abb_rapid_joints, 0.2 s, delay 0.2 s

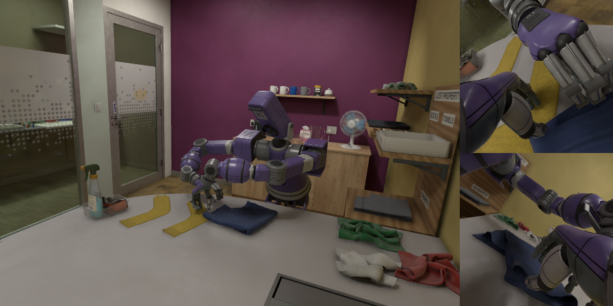R joints 21 85 -6 111 160 -59 -102, 381 -226 60, 6 60 -80, 8 79 60, 35, tips 15 22 125, 21 72 125, 4 72 125, -12 73 122. L joints 120 -17 -85 55 91 -71 -26, 481 -241 46, 2 24 -97, 10 96 24, 35, tips 14 -22 125, 21 -72 126, 4 -72 125, -13 -73 122. Torso joints 266. Base. Camera 1563 445 617, -87 -45 -22, -47 88 4
T_ROB_R: MoveAbsJ [21.1,85.3,-6.3,110.6,159.6,-59.1,-101.7], vmax, fine, tool0;
T_ROB_R: g_MoveTo 34.9;
T_ROB_R: Set_thumb [15.0,22.0,124.5];
T_ROB_R: Set_index [21.4,72.1,125.2];
T_ROB_R: Set_middle [3.9,71.6,125.2];
T_ROB_R: Set_ring [-12.4,72.8,122.0];
T_ROB_L: MoveAbsJ [120.0,-16.8,-85.2,55.0,91.2,-71.3,-26.0], vmax, fine, tool0;
T_ROB_L: g_MoveTo 34.9;
T_ROB_L: Set_thumb [14.5,-21.9,124.5];
T_ROB_L: Set_index [21.0,-71.8,125.6];
T_ROB_L: Set_middle [4.0,-71.8,125.4];
T_ROB_L: Set_ring [-12.9,-72.5,121.8];
Set_torso [266.3];
Set_base [0.0,0.0,0.0];

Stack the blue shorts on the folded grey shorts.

T_ROB_R: MoveAbsJ [20.0,73.6,3.9,110.5,145.8,-64.9,-89.2], vmax, fine, tool0;
T_ROB_R: g_MoveTo 35.1;
T_ROB_R: Set_thumb [15.4,22.6,124.6];
T_ROB_R: Set_index [21.3,72.2,125.2];
T_ROB_R: Set_middle [4.0,70.8,125.2];
T_ROB_R: Set_ring [-12.4,72.8,121.9];
T_ROB_L: MoveAbsJ [119.9,-16.8,-85.2,54.9,91.2,-71.2,-26.0], vmax, fine, tool0;
T_ROB_L: g_MoveTo 35.1;
T_ROB_L: Set_thumb [14.6,-21.6,124.6];
T_ROB_L: Set_index [21.0,-71.3,125.6];
T_ROB_L: Set_middle [4.1,-71.8,125.4];
T_ROB_L: Set_ring [-12.8,-72.6,121.8];
Set_torso [267.4];
